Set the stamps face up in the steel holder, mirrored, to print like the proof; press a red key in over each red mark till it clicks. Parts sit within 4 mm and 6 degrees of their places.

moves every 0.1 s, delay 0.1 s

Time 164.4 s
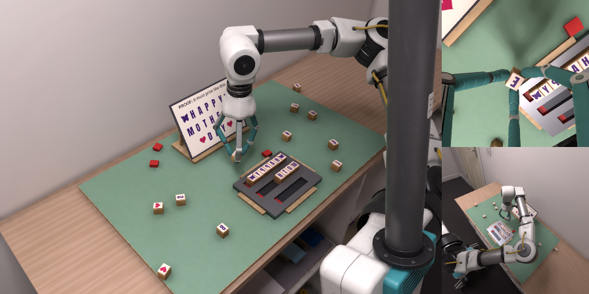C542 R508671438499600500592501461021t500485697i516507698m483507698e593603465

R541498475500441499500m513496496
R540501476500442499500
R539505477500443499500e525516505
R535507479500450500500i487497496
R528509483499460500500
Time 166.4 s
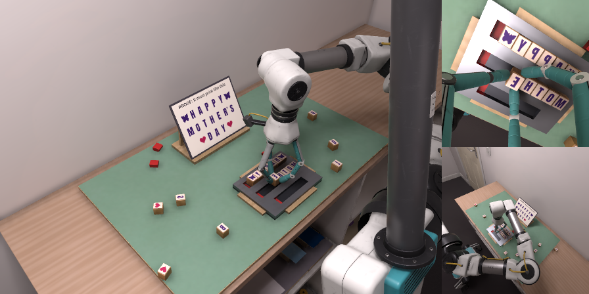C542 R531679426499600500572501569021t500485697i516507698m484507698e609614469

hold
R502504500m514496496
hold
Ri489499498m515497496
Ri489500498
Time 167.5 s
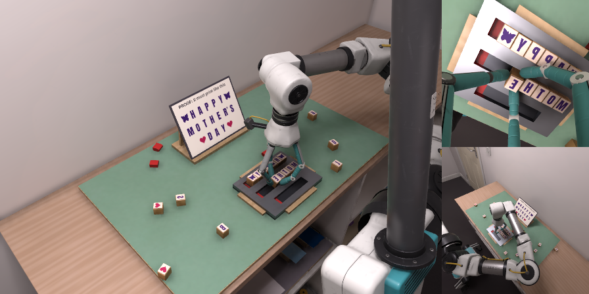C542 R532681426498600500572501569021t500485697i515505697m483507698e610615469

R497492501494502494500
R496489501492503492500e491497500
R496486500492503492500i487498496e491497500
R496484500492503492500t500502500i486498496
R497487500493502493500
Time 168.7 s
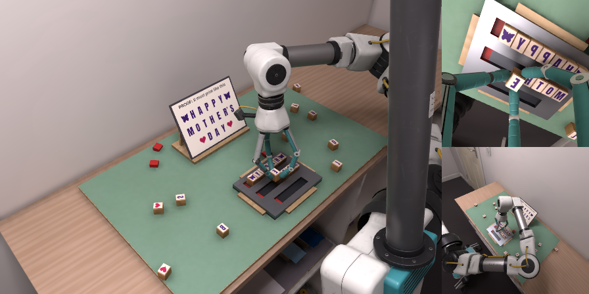C542 R531675426511598486575501566021t500485698i515508698m483508698e604614469

R500493499m515497495
R497490494500503500500
R492488486501508501500
R482489472502516501500
R471491454504526502500e469477492
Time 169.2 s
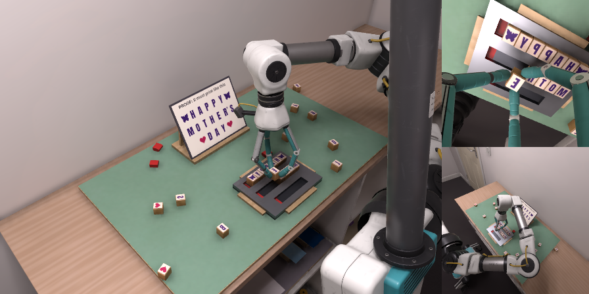C542 R530673424510598486578501563021t500485698i515507698m483508698e604613469

R462497440505534503500e455470486
R456505431506538503500e444467482
R459512435505536503500e443472479
R467517447504530502500m515497496e452479482
R478520463503521501500
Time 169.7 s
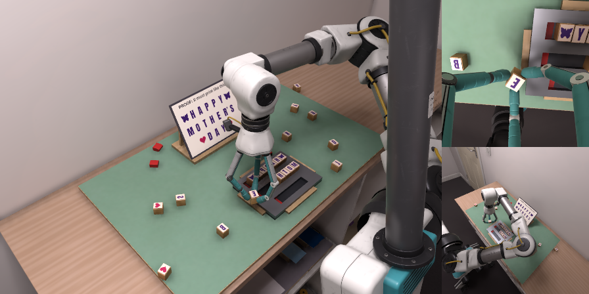C542 R515674403502600491597500525021t500486698i515507698m483508698e586602464

R488521479501512501500
R495520490
R499517497m515496495
R500512499
R500508499
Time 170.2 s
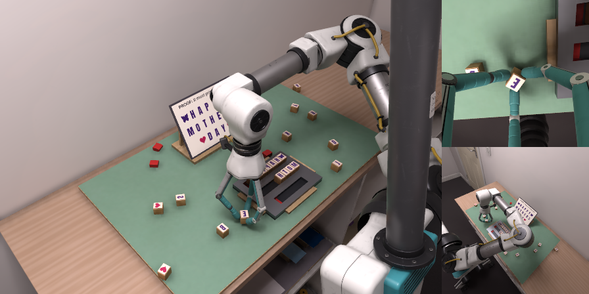C542 R510682396500600492599501510021t500486698i515507698m483508698e576600460

hold
hold
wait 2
Rt500501500i489498497m511497497
Ri496499499m504499499
Rt500499500i501500500m499500500
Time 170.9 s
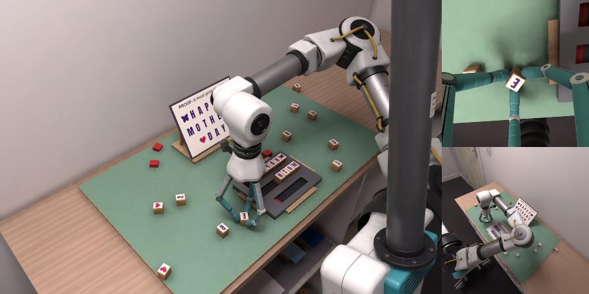C542 R510683396500600492599501510021t500485698i515507698m483508698e575601461

Rt500499500i501501500m499501500
Rt500498500i501501500m499501500
Rt500497500i502502500m498501500
Rt500494500i504503500m496503500
Rt500493501i504503500
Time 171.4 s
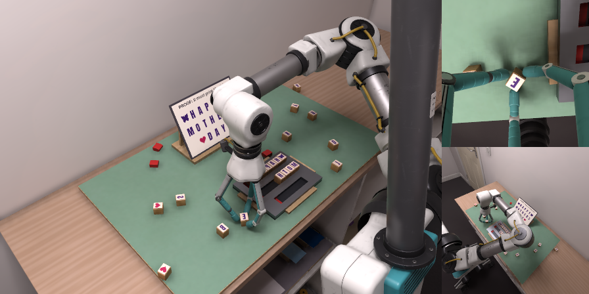C542 R510683396500600492599501510026t500483698i518509699m481509699e575601461

Rt500494501i503503500
Rt500496501i502502501m500502501
Rm500501501
R500495498
R500491498
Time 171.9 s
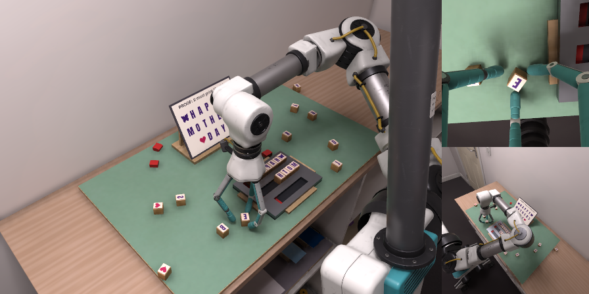C542 R510683396500600492599501510039t500475699i523513700m477513699e575601461

R500486498
R500484499501500500500
R500484498503501500500
R499487498505501500500
R498490496506501500500
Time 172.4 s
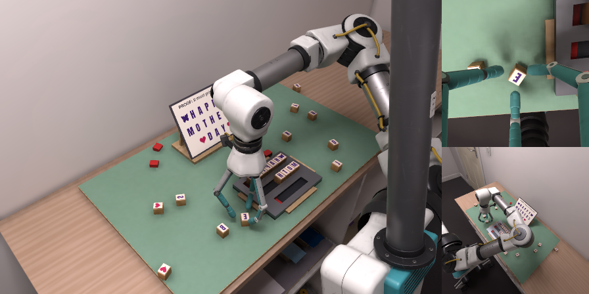C542 R510679396500600493599501510039t500475699i523513700m477513700e576599460

R497494496506501500500
R498496497505501500500
hold
hold
hold
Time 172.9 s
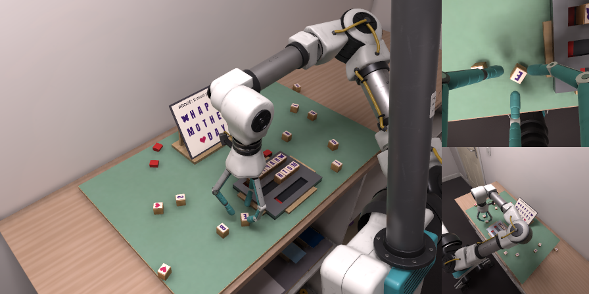C542 R509677396500600500600500509039t500475699i523513700m477513700e573595457

hold
R501507499
R502514499500499500500
R502519499e498508503
R502517499
R501511498
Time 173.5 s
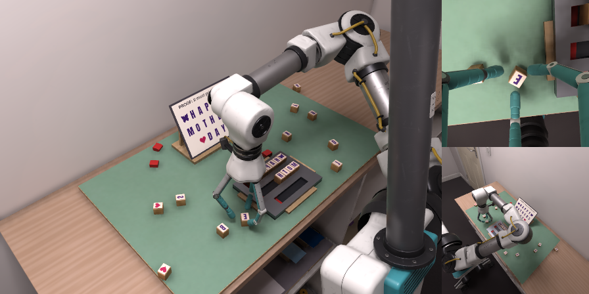C542 R510681396500600500600500509039t500475699i523513700m477513700e573596457

hold
hold
hold
hold
Rt500502501i497499500m503499500
Rt500507501i492496500m507496500
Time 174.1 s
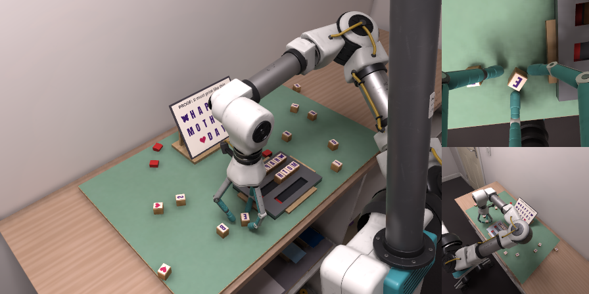C542 R510683396500600500600500510039t500475699i523513700m478513700e572596458

Rt500503500i498499500m501499500
Rt500506498i493496498m507496498
Rt500509497i488493496m513493496
Rt500512497i485491495m516491495
Rt500508498
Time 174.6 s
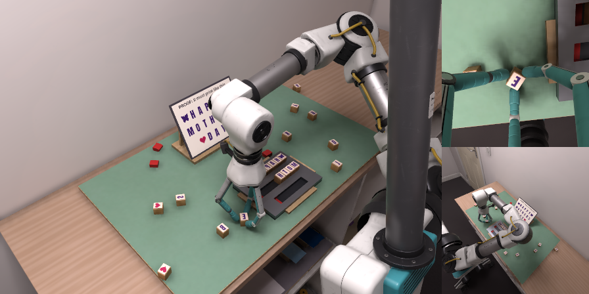C542 R510683396500600500600500510021t500485698i516507699m484507699e572596458

Ri486495496
hold
R500497499m514495496
R500494499t500505498i485495495
R500488499
